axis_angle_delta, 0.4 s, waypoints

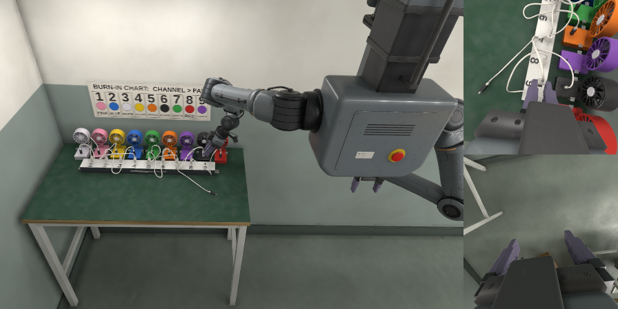R 219 -235 126, 0 0 -100, 0 -100 0, 94. L 479 476 121, 0 52 -86, 100 0 -1, 15. Base. Camera -772 500 1133, 77 -9 -63, -7 -100 7

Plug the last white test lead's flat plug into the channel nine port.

right position: 0.0 0.0 0.0; rotation: 0.97 0.25 0.03 0.1
left position: 0.4 -0.3 -4.4; rotation: 0.25 -0.01 -0.97 1.4; gripper: 0.0
base: 0.0 0.0 0.0
